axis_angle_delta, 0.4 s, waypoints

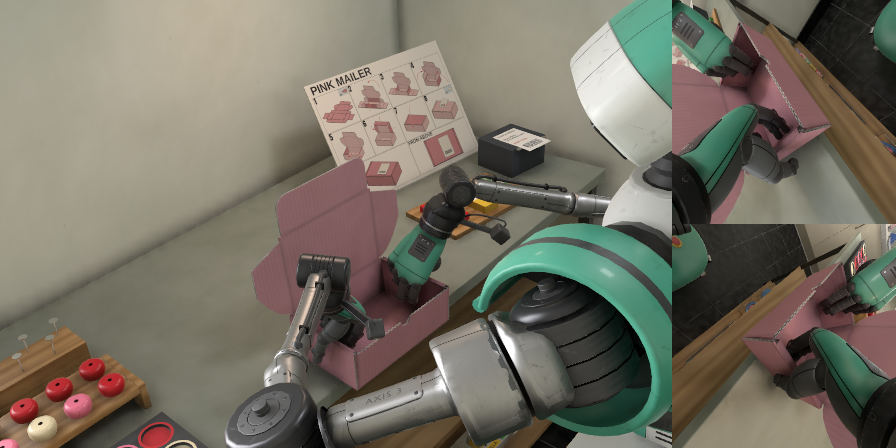R 488 -110 33, 39 -23 -89, -5 96 -27, 5, tips 15 35 124, 23 57 124, 7 54 125, -10 43 56, -22 42 51. L 492 109 41, 37 26 -89, -6 96 26, 41, tips 16 -20 124, 23 -78 125, 6 -74 125, -10 -40 63, -22 -39 57. Base. Camera -194 723 808, 62 -60 -50, -73 -68 -9

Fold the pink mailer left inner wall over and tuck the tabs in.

right position: -0.1 0.0 -0.3; rotation: -0.75 0.66 0.07 0.5; gripper: 0.1; thumb: 0.0 2.4 -1.0; index: 0.0 -0.6 -0.2; middle: -0.1 -0.8 -0.3; ring: 0.0 0.0 0.0; little: 0.0 0.0 0.0
left position: 0.1 0.2 0.0; rotation: 0.84 0.42 0.34 0.4; gripper: 3.9; thumb: 0.0 0.0 0.0; index: 0.0 0.0 0.0; middle: 0.0 0.2 0.0; ring: 0.0 0.0 0.1; little: 0.0 0.0 0.0
base: 0.0 0.0 0.0
